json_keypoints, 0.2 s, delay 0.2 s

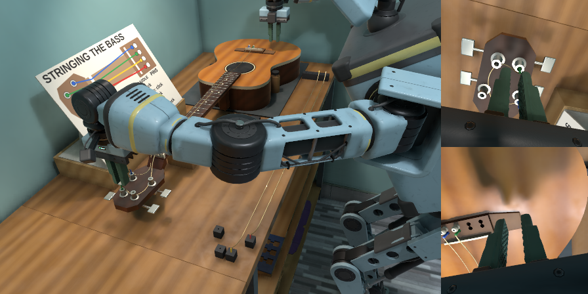R 536 -464 157, 0 -2 -100, -100 0 0, 18. L 626 466 139, 0 -1 -100, 100 0 0, 12. Base. Camera 114 939 676, 37 -72 -59, -91 -40 -8
{"right": {"points": [536.3, -461.7, 277.3, 554.8, -463.8, 157.2, 517.0, -463.9, 157.3]}, "left": {"points": [625.2, 467.3, 258.7, 641.3, 466.4, 138.7, 609.7, 466.4, 138.7]}, "base": [0.0, 0.0, 0.000]}

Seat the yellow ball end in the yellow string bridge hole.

{"right": {"points": [436.0, -462.6, 273.8, 453.5, -466.1, 153.7, 415.7, -466.3, 154.1]}, "left": {"points": [550.5, 473.3, 266.5, 570.7, 472.4, 146.6, 531.2, 472.4, 146.4]}, "base": [0.0, 0.1, 0.000]}
